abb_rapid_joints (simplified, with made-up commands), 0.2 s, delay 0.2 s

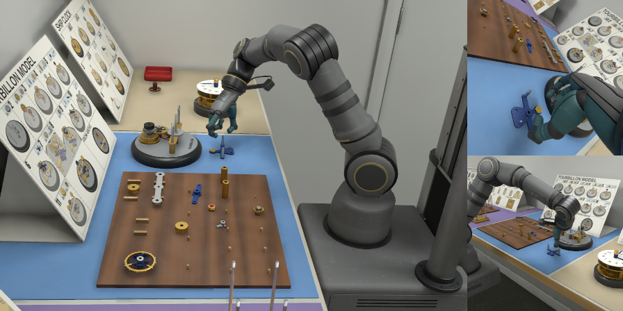R joints 15 31 -53 96 59 93 -121, 352 -241 893, -5 14 -99, 73 68 6, 23, tips 13 15 90, 14 64 91, 5 37 63. Torso joints 436. Base. Camera 426 936 1477, -8 -88 -47, -100 6 6
MoveAbsJ [15.2,31.3,-52.7,96.4,58.6,93.4,-121.5], v10, fine, tool0;
g_MoveTo 22.6;
Set_thumb [13.3,15.2,90.5];
Set_index [13.6,64.3,91.5];
Set_middle [5.5,36.6,62.8];
Set_torso [435.8];
Set_base [0.0,0.0,0.0];

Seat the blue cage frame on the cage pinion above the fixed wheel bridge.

MoveAbsJ [15.8,34.9,-49.8,91.2,52.4,96.3,-130.1], v150, fine, tool0;
g_MoveTo 22.5;
Set_thumb [13.8,14.8,91.2];
Set_index [13.6,64.3,91.4];
Set_middle [5.5,36.6,62.9];
Set_base [-0.1,-0.1,0.0];
